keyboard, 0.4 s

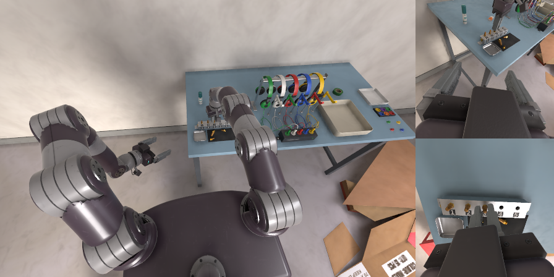R 40 784 635, -2 99 10, 95 -2 33, 14. L -225 694 397, 58 45 68, 75 3 -66, 94. Camera 842, 0 84 54, 100 0 0

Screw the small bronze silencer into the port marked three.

R> i1 q49 l5
